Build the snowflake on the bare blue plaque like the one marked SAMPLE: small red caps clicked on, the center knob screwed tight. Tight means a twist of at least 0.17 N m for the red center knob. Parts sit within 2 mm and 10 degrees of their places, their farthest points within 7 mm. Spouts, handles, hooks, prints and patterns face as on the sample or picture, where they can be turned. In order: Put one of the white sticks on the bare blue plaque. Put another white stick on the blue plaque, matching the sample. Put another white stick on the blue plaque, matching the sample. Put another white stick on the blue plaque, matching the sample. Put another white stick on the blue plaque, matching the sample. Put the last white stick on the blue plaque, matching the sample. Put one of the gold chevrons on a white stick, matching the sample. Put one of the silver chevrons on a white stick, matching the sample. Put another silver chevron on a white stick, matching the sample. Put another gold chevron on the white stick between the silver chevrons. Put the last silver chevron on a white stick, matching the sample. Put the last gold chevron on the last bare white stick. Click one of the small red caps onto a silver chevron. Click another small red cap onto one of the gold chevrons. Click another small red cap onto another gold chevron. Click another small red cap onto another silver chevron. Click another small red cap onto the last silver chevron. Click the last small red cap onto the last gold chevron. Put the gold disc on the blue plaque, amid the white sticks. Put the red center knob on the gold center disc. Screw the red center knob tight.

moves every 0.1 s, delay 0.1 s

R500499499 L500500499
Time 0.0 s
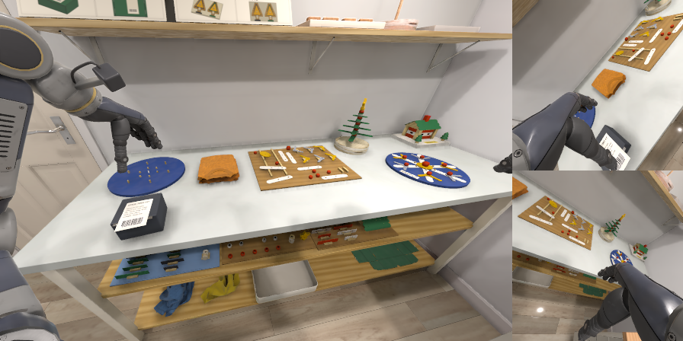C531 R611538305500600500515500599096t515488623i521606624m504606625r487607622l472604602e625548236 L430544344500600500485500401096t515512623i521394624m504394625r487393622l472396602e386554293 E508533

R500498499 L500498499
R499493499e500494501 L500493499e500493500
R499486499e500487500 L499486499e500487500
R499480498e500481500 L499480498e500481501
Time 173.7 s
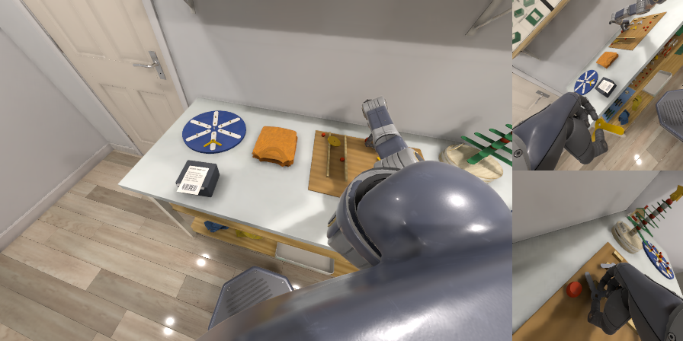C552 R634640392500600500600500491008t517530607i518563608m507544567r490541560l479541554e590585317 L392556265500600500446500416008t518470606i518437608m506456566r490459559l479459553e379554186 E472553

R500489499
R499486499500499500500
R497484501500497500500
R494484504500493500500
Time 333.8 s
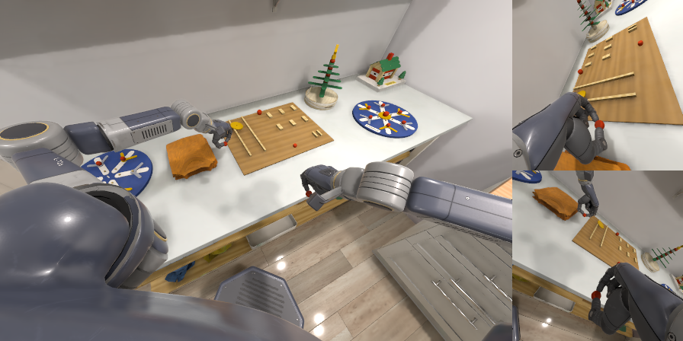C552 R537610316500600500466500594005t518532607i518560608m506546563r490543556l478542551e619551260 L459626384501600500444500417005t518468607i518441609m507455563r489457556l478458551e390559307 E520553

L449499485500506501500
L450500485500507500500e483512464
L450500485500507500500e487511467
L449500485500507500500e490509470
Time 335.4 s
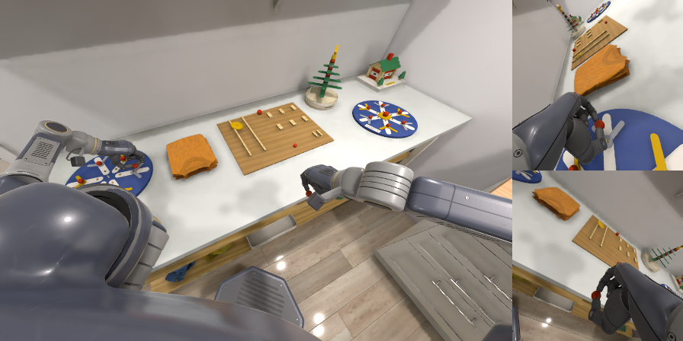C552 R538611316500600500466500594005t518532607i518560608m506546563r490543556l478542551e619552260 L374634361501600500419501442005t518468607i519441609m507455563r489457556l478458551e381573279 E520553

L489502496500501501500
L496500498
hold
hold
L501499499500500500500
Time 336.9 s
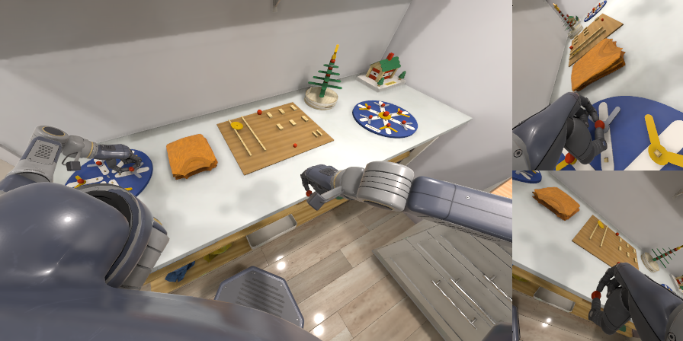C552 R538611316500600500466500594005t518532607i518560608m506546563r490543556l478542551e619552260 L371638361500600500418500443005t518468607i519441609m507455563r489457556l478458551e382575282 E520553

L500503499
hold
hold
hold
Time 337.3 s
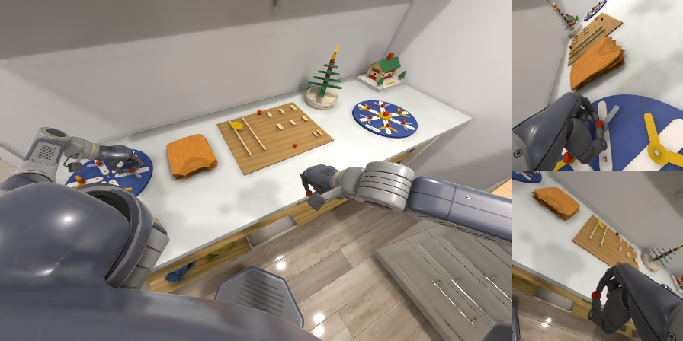C552 R538611316500600500466500594005t518532607i518560608m506546563r490543556l478542551e619552260 L371639361500600500418500443005t518468607i519441609m507455563r489457556l478458551e382576282 E520553

hold
L502500498
hold
hold
L502499499
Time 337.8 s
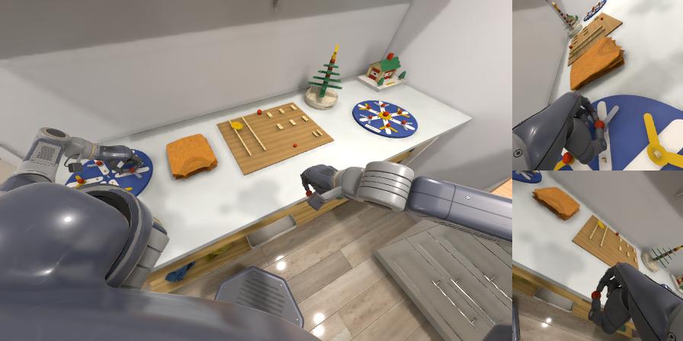C552 R538611316500600500466500594005t518532607i518560608m506546563r490543556l478542551e619552260 L371639361500600500418500443005t518468607i519441609m507455563r489457556l478458551e382576282 E520553

hold
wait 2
L501500499t501492495i502511493m500500501r500500501l501501501
L501501499t501486492i503516490
L501503499t501484491i503518489
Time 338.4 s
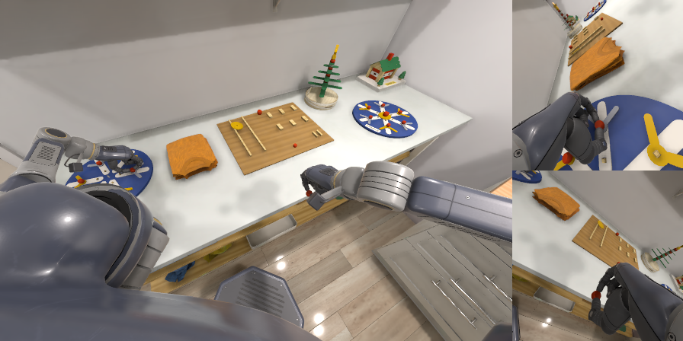C552 R538611316500600500466500594005t518532607i518560608m506546563r490543556l478542551e619552260 L372639361500600500418500443005t518468607i519441608m507455563r490458557l478459552e382576282 E520553

L501506499r500499500
L501509499m500500499r500499499l500499499
L501510499
L501510499
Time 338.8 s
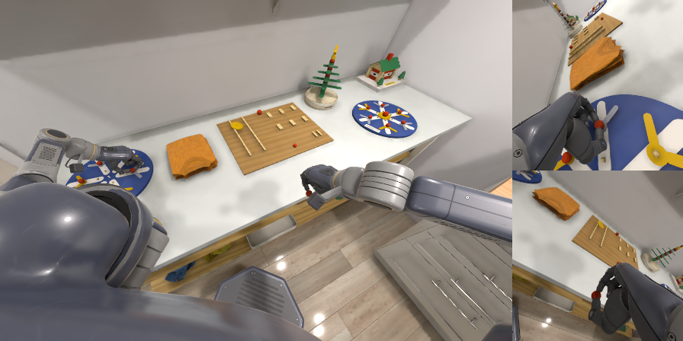C552 R537611317500600500466500594005t518532607i518560608m506546563r490543556l478542551e619552261 L371640361500600501418500442005t517468607i518441608m507455563r490457556l478458551e382576283 E520553

L501509499
L501506499
L501502499
L501499499
L501497499
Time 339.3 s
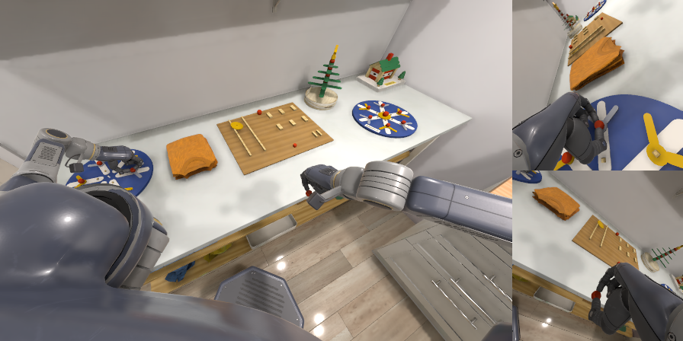C552 R538611317500600500466500594005t518532607i518560608m506546563r490543556l478542551e619552260 L371639361500600500418500443005t517468607i518441609m507455563r490457556l478458551e382576282 E520553

L501497499
L501497499500500500500t502483490i504517489
hold
hold
L501499499t501491495i502509495
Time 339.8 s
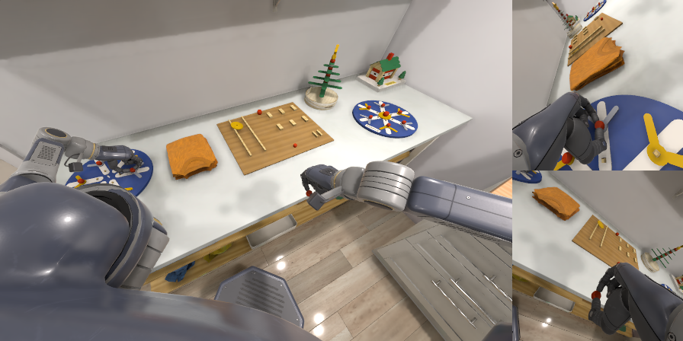C552 R538611316500600500466500594005t518532607i518560608m506546563r490543556l478542551e619552260 L372639361500600500418500443005t518468608i518442609m507455563r490457556l478458551e382576282 E520553

L501500499t499500500i500501500e500497502
Lt500502500i500499500
Lt500503500i500497500
L500499499t500505501i499496500
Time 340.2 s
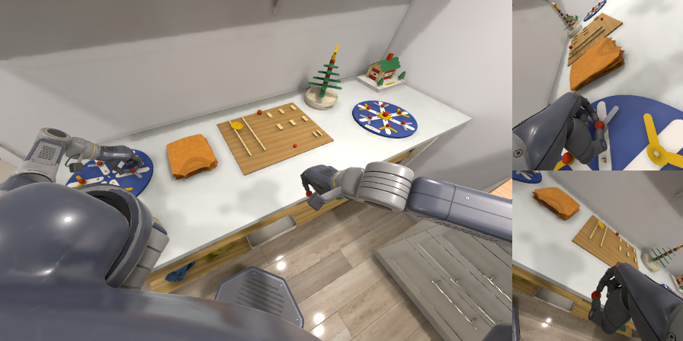C552 R538611316500600500466500594005t518532607i518560608m506546563r490543556l478542551e619552260 L372639361500600500418500443007t517470608i518440609m507455563r490457556l478458551e382576282 E520553

L500496499t500508499i499490499m500501503r500501502l500501501
L500491498t500506500i499491499m500501506r500500504l501502505
L502487498t499502499m500500506r500501504l500501503
L506485500m500500506r500503504l501501505
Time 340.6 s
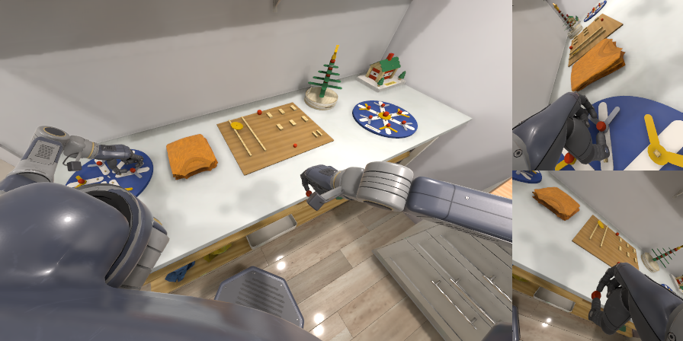C552 R538611316500600500466500594005t518532607i518560608m506546563r490543556l478542551e619552260 L372637361500600500418500443019t517477607i517430608m507456568r490457560l478460554e382574281 E520553

L513484502t500499499m500500506r500502504l501501504
L525485504t500499499r500501505
L536486506l500501502e497495492
L546488508e498495494
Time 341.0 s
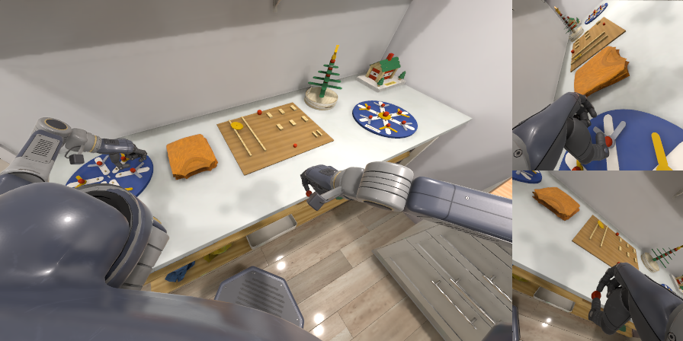C552 R538611316500600500466500594005t518532607i518560608m506546563r490543556l478542551e619552260 L382630363500600500418500443018t517476606i517430608m507456574r490460565l479461558e380572278 E520553

L551489510r500500501l500500501e499496499
L554492511i500501499e500497504
L554495511e501498508
L553497510e502498511
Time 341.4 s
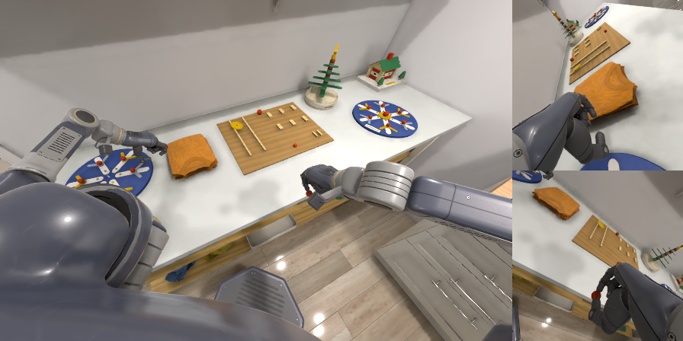C552 R538611316500600500466500594005t518532607i518560608m506546563r490543556l478542551e619552260 L404627368500600500418500443017t517476606i517431607m507456574r490460566l478461559e380570279 E520553

L552498510e503499514
L553499510e504498517
L553499510e506498522
L553499510e507496524
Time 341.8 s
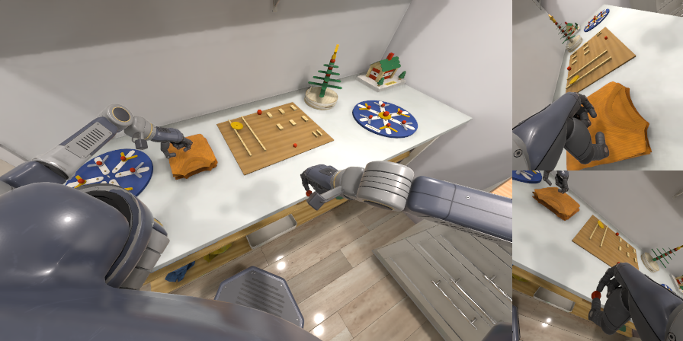C552 R538611316500600500466500594005t518532607i518560608m506546563r490543556l478542551e619552260 L427627373500600499418500443017t517476606i517431607m507456574r490460566l478461559e382569287 E520553

L553499510e509496527
L552499510e512494531
L552499510
L553499510
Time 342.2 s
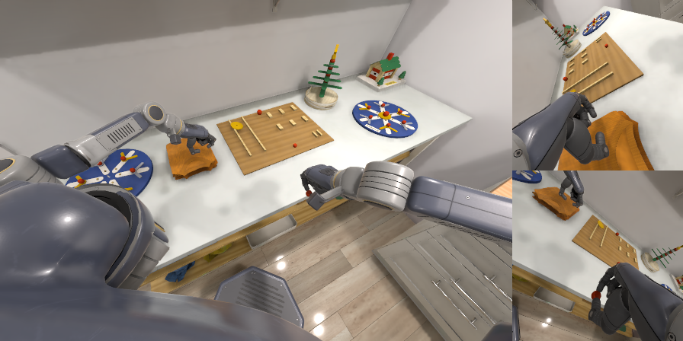C552 R538611316500600500466500594005t518532607i518560608m506546563r490543556l478542551e619552260 L450627377500600499418500443017t517476606i517431607m507456574r490460566l478461559e387567300 E520553

L553499510
L552499510e523494534
L552499511e527492535
L552499511e530494534
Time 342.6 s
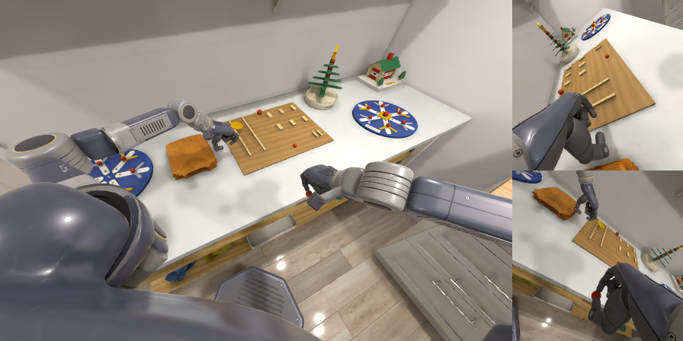C552 R537611316500600500466500594005t518532607i518560608m506546563r490543556l478542551e619552260 L473627382500600499418500443017t517476606i517431607m507456574r490460566l478461559e397565314 E520553

L552499510e534497533
L552499510e536495531
L553498510
L552499510
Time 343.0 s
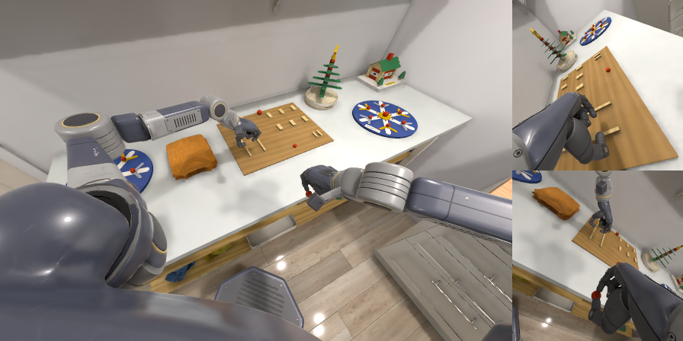C552 R537611316500600500466500594005t518532607i518560608m506546563r490543556l478542551e619552260 L496627387500600499418500443017t517476606i517431607m507456574r490460566l478461559e412562328 E520553

L552499510
L552502510e546500520
L552505510
L552508510
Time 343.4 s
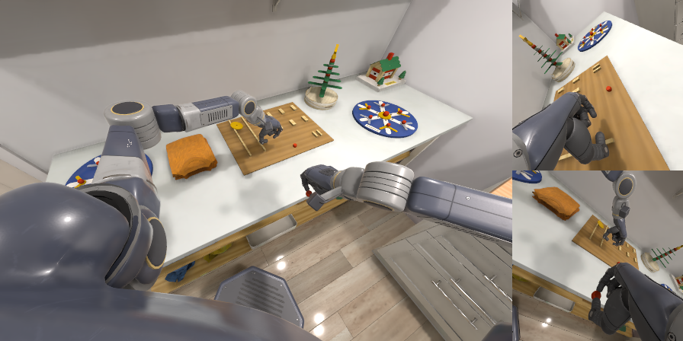C552 R537611316500600500466500594005t518532607i518560608m506546563r490543556l478542551e619552260 L519628392500600499418499443017t517476606i517431607m507456574r490460566l478461559e432563337 E520553

L551511509
L546512509e553510505
L539511508e548507501
L527507505e534508498
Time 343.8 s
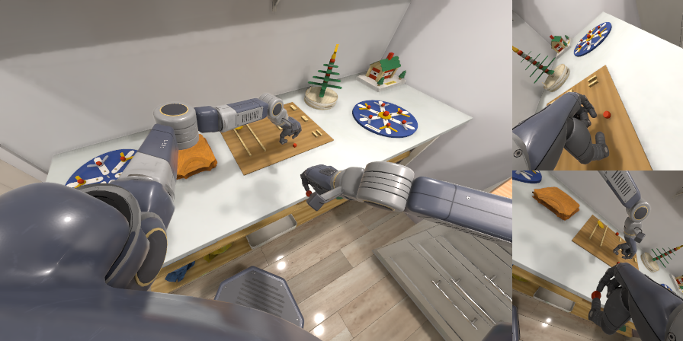C552 R537611316500600500466500594005t518532607i518560608m506546563r490543556l478542551e618552260 L539633396500600499418499443017t517476606i517431607m507456574r490460566l478461559e454567339 E520553

L515505502e522507498
L506502501
hold
hold
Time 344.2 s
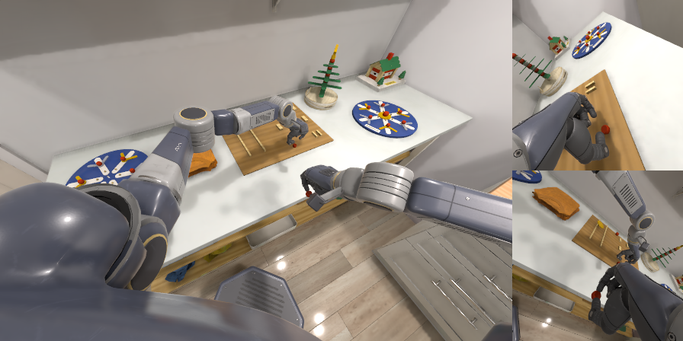C552 R537611316500600500466500594005t518532607i518560608m506546563r490543556l478542551e618552260 L544635397500600500418500443017t517476606i517431607m507456574r490460566l478461559e460569338 E520553

hold
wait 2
L497499499
hold
hold
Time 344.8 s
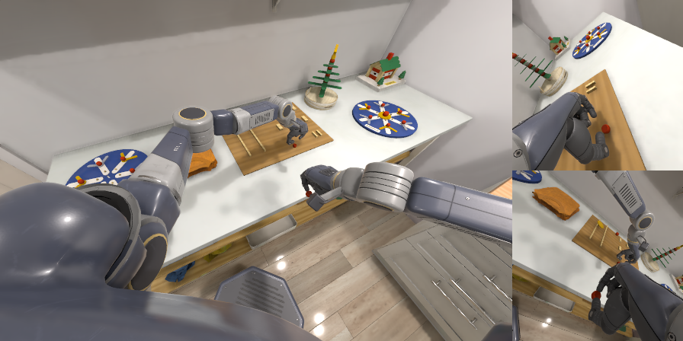C552 R537611316500600500466500594005t518532607i518560608m506546563r490543556l478542551e618552260 L543635397500600500418500443017t517476606i517431607m507456574r490460566l478461559e459569338 E520553

hold
L500502498
L499505498
L498510498
L498512499
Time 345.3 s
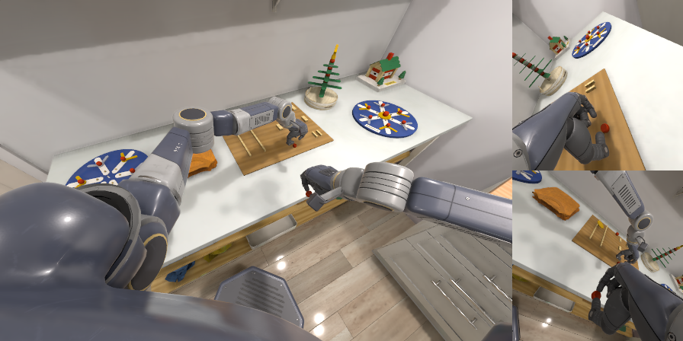C552 R537611316500600500466500594005t518532607i518560608m506546563r490543556l478542551e618552260 L543636397500600500418500443017t517476606i517431607m507456574r490460566l478461559e459570338 E520553

L499512499
L499509499
L499506499
L499503498
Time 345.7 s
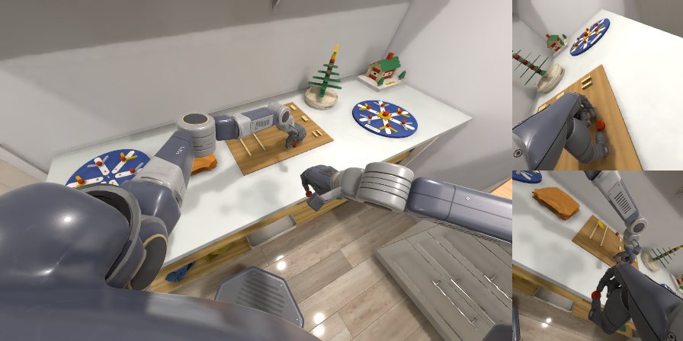C552 R537611316500600500466500594005t518532607i518560608m506546563r490543556l478542551e618552260 L543641397500600500418500443017t517476606i517431607m507456574r490460566l478461559e460573337 E520553

hold
L499499499
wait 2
Lt500496500i500504500
Lt501495500
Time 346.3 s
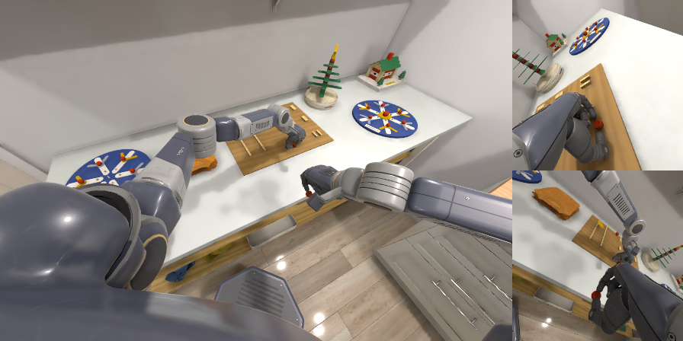C552 R537611316500600500466500594005t518532607i518560608m506546563r490543556l478542551e618552260 L543642397500600500418500443017t517476606i517431607m507456574r490460566l478461559e460573337 E520553

Li501505500
Li500505500
Lt500498500i500504500
Lt500498500i501505500
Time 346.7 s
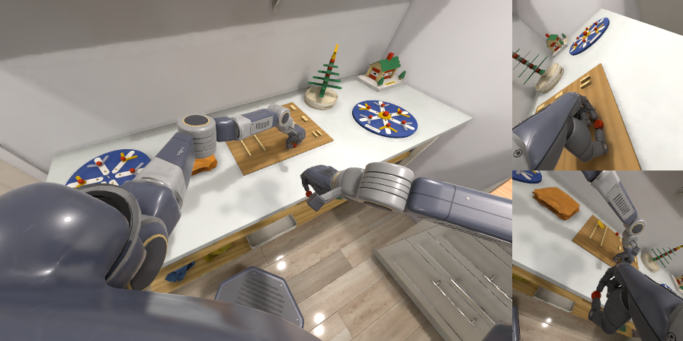C552 R537611316500600500466500594005t518532607i518560608m506546563r490543556l478542551e618552260 L543642397500600500418500443009t518471606i518437607m507456574r490460566l478461559e460573337 E520553

Lt500497500i501505500
Lt500497500i501505500
Lt500500499i500500499
Lt500498498i500502498m500500499r500500499l501500499
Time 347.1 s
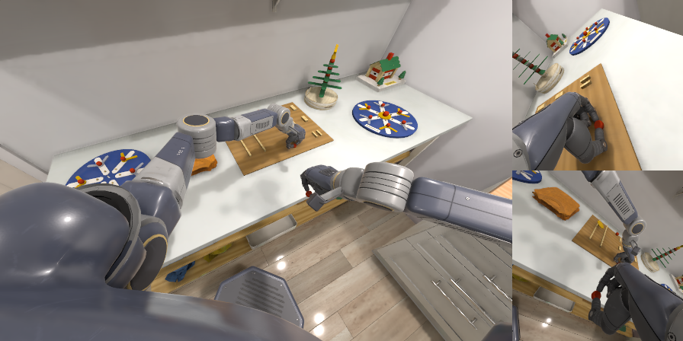C552 R537611316500600500466500594005t518532607i518560608m506546563r490543556l478542551e618552260 L543642397500600500418500443005t517469607i519441608m507456574r490460566l478461559e460573337 E520553

Lt501495497i501504497m500500497r500500497l501500497
hold
Li501506498m500500497r500500497l501500497
Lt500496498m500500497r500500497
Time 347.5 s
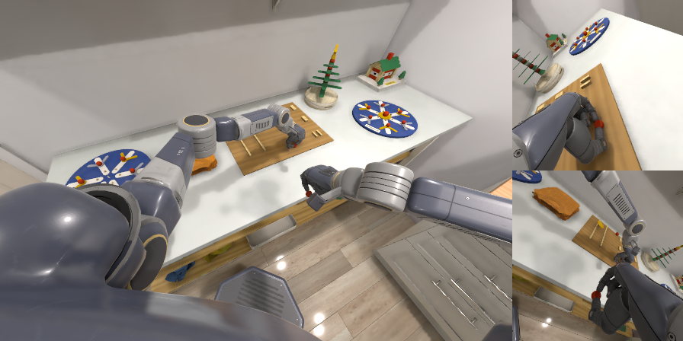C552 R537611316500600500466500594005t518532607i518560608m506546563r490543556l478542551e618552260 L543642397500600500418500443005t518468606i519440608m507456571r490460563l479461557e460573337 E520553

Lm500500497l501499498
Lm500500497r500500497l500500498
hold
Lm500500497r500499497l500500498
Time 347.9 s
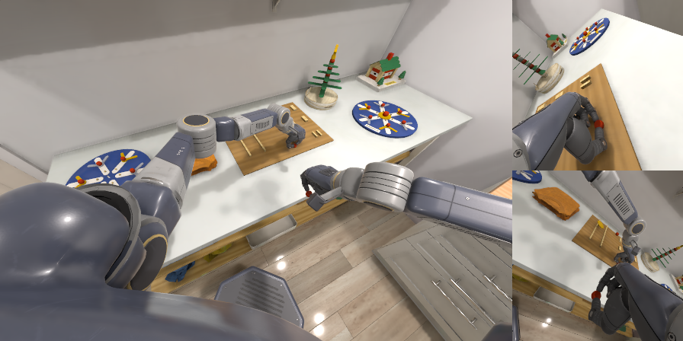C552 R537611316500600500466500594005t518532607i518560608m506546563r490543556l478542551e618552260 L543642397500600500418500443004t518468606i519440608m507456567r490460559l479461554e460573337 E520553

R502500503500502500500 L499498499
R505501507500505500500 L499496499m500500497r500499498l500499498
R510503514500509500500 L500491499
R515505521500513500500 L499487498
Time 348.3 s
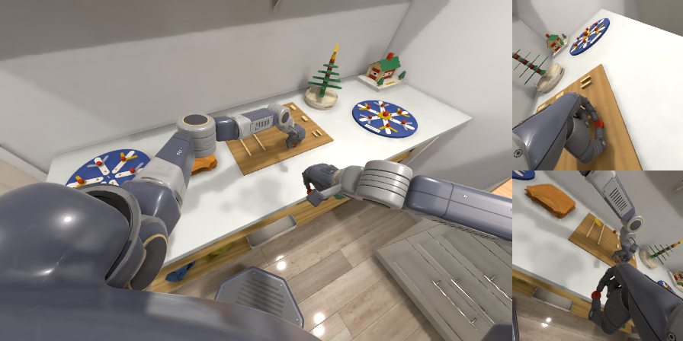C552 R540612320500600500473500596005t518532607i518560608m506546563r490543556l478542551e618553260 L543640397500600500418500443004t518468606i518440608m507456564r490459557l478460552e460572337 E520553

R519506527500516500500 L495483497500501500500m500499499r499499499l500499499
R521506530501518500500e496504509 L489479496500503500500
R522506532501519499500e494502512 L480475492500507500500
R522506532500519499500e492504514 L470474489500510500500r500498499l500499500
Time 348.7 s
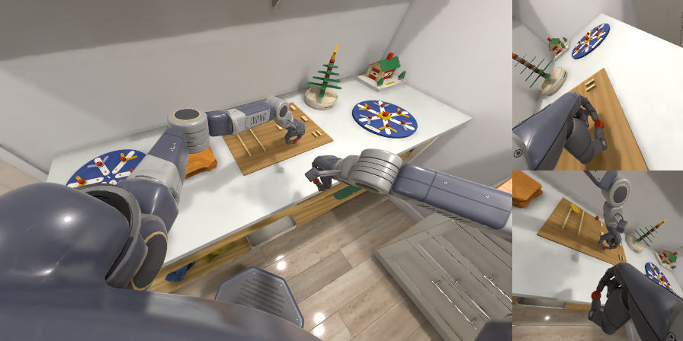C552 R549615333500600500499500600005t518532607i518560608m506546563r490543556l478542551e616555264 L538632395500600500415500447005t518468606i518440608m507455563r490458556l478459551e452568338 E520553

R521506531500518500500e492506514 L462474487500512500500e459489499
R521506531501518500500e491506515 L458473485500514500500
R522506531501519499500t499503498e490505516 L456473484499515500500
R522506531500519499500e488505518 L456474484499515500500
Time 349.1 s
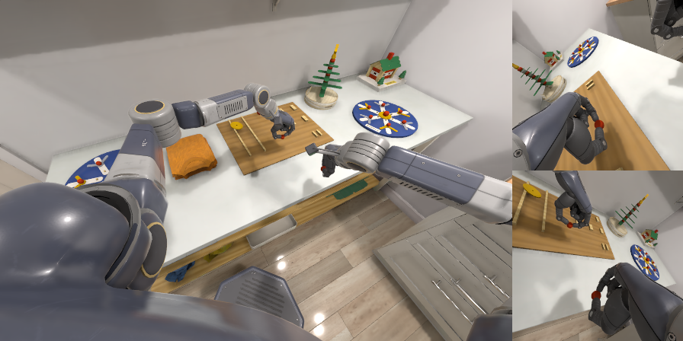C552 R559617347500600500527500596005t518532607i518560608m506546563r490543556l478542551e613557270 L521620390500600500406500465005t518468606i518440608m507455563r490457555l478458551e433563337 E520553

R523506531500519500500 L460477485499513500500
R522506531501518500500 L466480487499512500500
R522506531501518499500e484505518 L476485490500509500500
R523506531501519499500e481503520 L485491494500505500500
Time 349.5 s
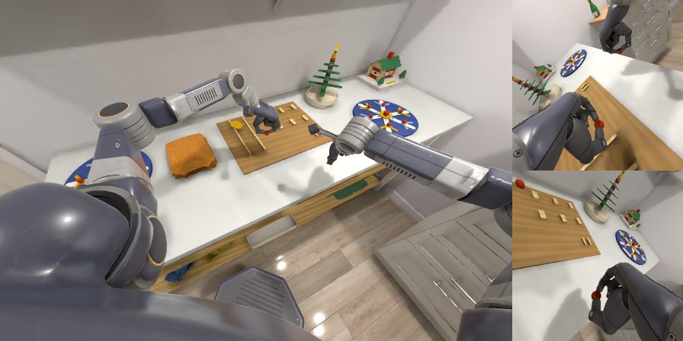C552 R569621361500600500553500585005t517532607i518560608m506546563r490543556l478542551e607560278 L506612385500600501402500481005t518468606i518440608m507455563r490457555l478458551e421563332 E520553

R523507531501519500500e478504522 L493496496
R522507531500518500500 L498499498499501500500
R521505529500517500500
R518504524501515500500
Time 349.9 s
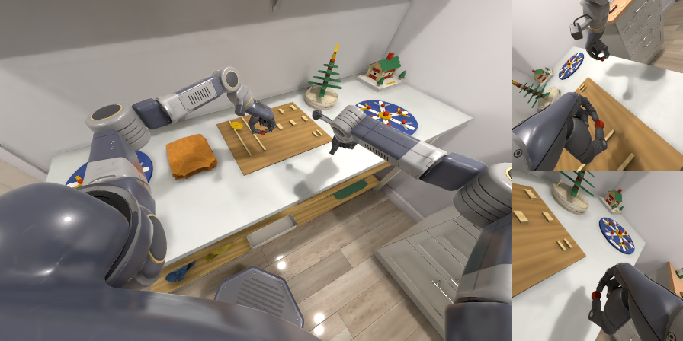C552 R579624374500600499574501567005t517532607i518560608m506546563r490543556l478542551e597562287 L504611384500600500401500483005t518468606i518440608m507455563r490457555l478458551e420563332 E520553

R513503516501510499500
R508501509501506499500
hold
R501499500501501500500
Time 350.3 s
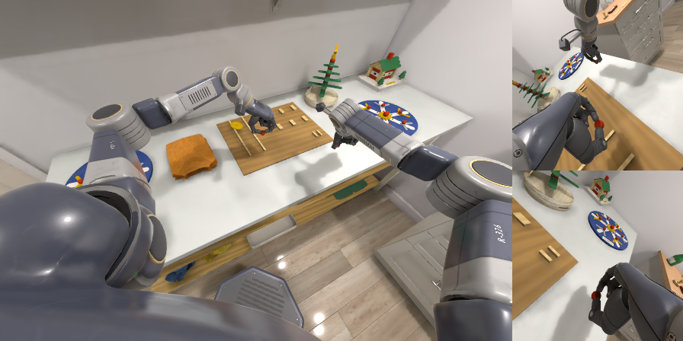C552 R583625380500600500581500559005t517532607i518560608m506546563r490543556l478542551e591563290 L505611384500600500401500483005t518468606i518440608m507455563r490457555l478458551e420562332 E520553

hold
hold
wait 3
R499500499 L501500498
hold
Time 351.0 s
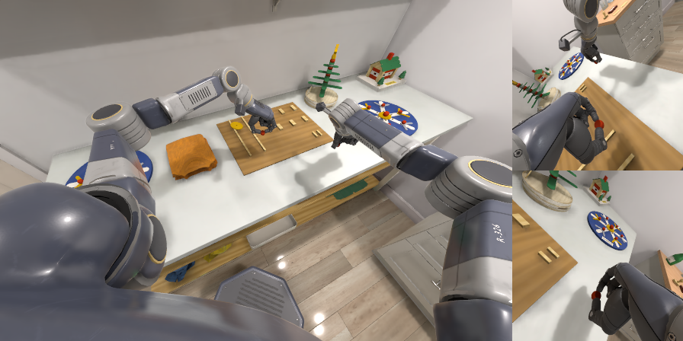C552 R583625380500600500581500559005t517532607i518560608m506546563r490543556l478542551e591563291 L505611384500600500401500483005t518468606i518440608m507455563r490457555l478458551e420563332 E520553

L501499499
hold
hold
B499500503
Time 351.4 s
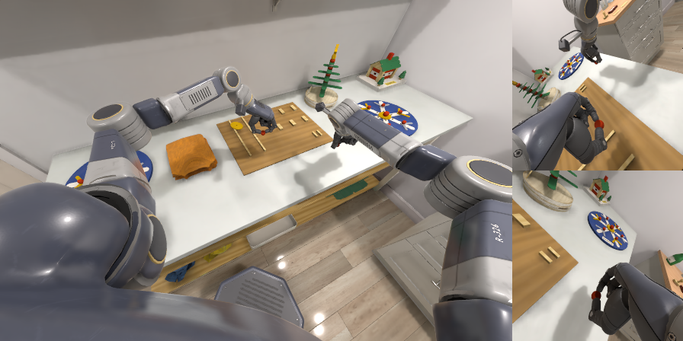C552 R582625380500600500581500559005t517532607i518560608m506546563r490543556l478542551e591563291 L505611384500600500401500483005t518468606i518440608m507455563r490457555l478458551e420563332 E520553

B498500511
B495501524
Lt500496498i501507496 B492501537
B490501547
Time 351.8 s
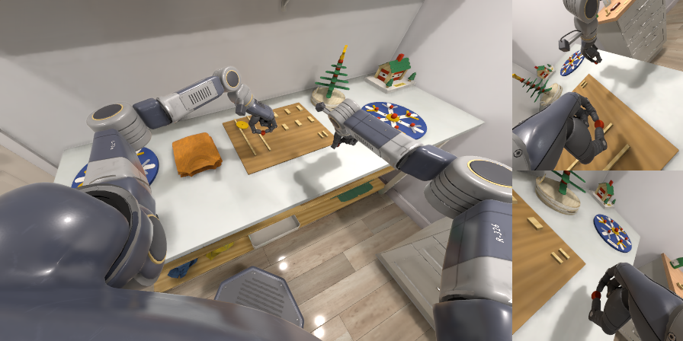C552 R582625380500600500581500559005t517532607i518560608m506546563r490543556l478542551e591563290 L505611384500600500401500483005t518468607i518440608m507455563r490457555l478458551e419562331 E520553

L498499498 B488501557
B486501565
B485501571
B484501574
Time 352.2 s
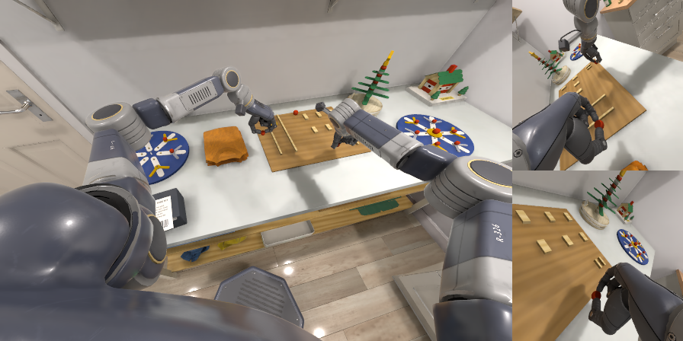C552 R582625380500600500581500559005t517532607i518560608m506546563r490543556l478542551e591563290 L505611384500600500401500483005t518468607i518440608m507455563r490457555l478458551e420563332 E520553

B483501576
B484501576
B485501573
B485501568
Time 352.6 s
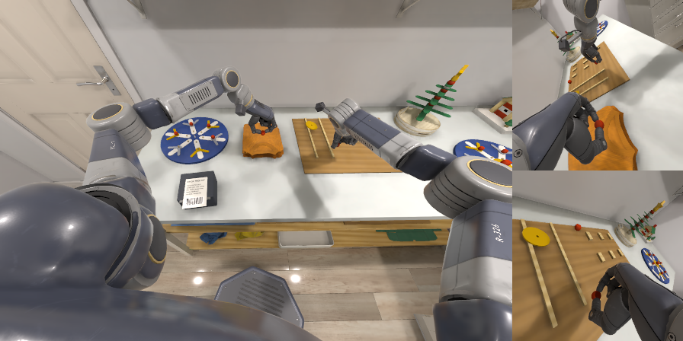C552 R583625380500600500581500559005t517532607i518560608m506546563r490543556l478542551e591563291 L505611384501600500401501483005t518468607i518440608m507455563r490457555l478458551e420563332 E520553

B486501561
B489501553
B491501543
B493501532
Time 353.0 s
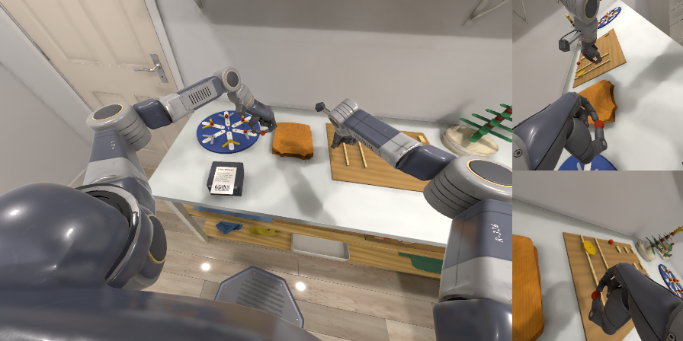C552 R583625380500600500581500559005t517532607i518560608m506546563r490543556l478542551e591563291 L505611384501600500401501483005t518468607i518440608m507455563r490457555l478458551e421563332 E520553

B496500519
B499500509
B501500508
B503502517
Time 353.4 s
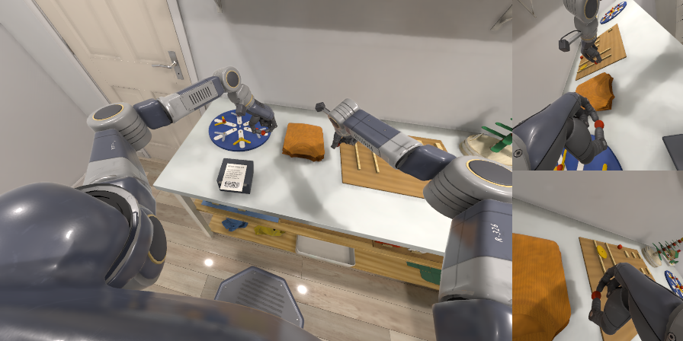C552 R583625380500600500581500559005t517532607i518560608m506546563r490543556l478542551e591563291 L505611384500600500401500483005t518468607i518440608m507455563r490457555l478458551e420563332 E520553

B505503531
B507504543
B508504553
B510505562
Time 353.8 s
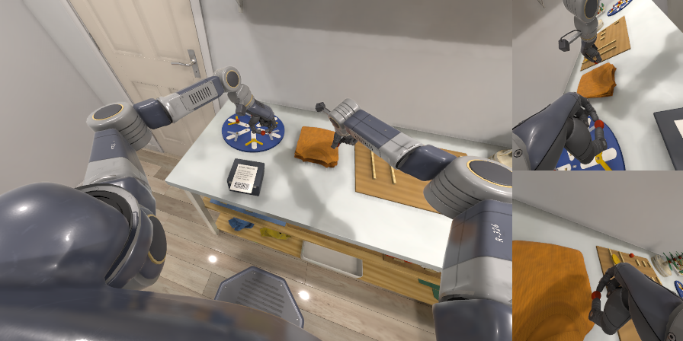C552 R582625380500600500581500559005t517532607i518560608m506546563r490543556l478542551e591563291 L505611384500600500401500483005t518468607i518440608m507455563r490457555l478458551e420563332 E520553

B511506569
B511507573
B511507575
B511507576
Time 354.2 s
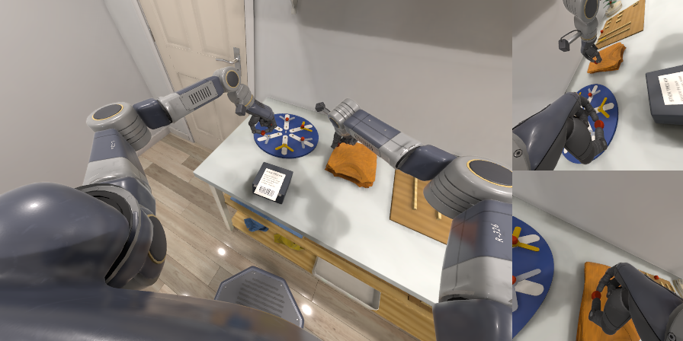C552 R582625380500600500581500559005t517532607i518560608m506546563r490543556l478542551e591563291 L505611384500600500401500483005t518468607i518440608m507455563r490457555l478458551e420563332 E520553

R500498498500500500500 B511507575
B511506571
B510505565
Rt501503497 B509505557
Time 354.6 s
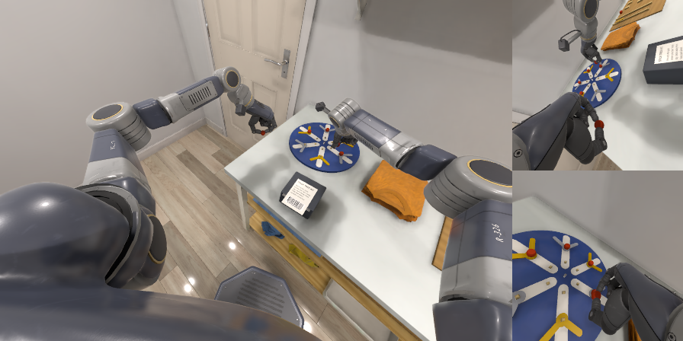C552 R583625380500600500581500559005t517532607i518560608m506546563r490543556l478542551e591563290 L505611384501600500401500483005t518468607i518440608m507455563r490457555l478458551e420563331 E520553

B508505548
B506503537
B504502525
B502501513
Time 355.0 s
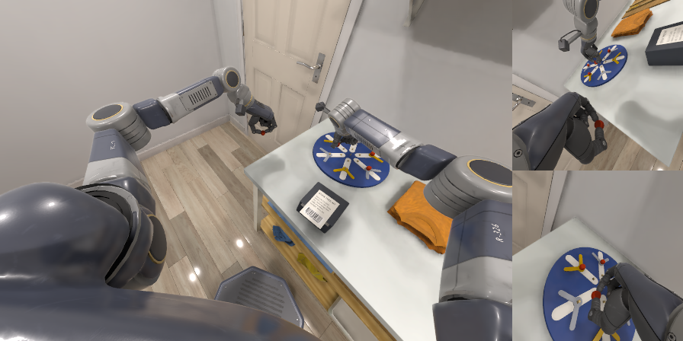C552 R583625380500600500581500559005t518532606i518560608m506546563r490543556l478542551e592563290 L505611384501600500401501483005t518468607i518440608m507455563r490457555l478458551e421563331 E520553

hold
hold
hold
hold
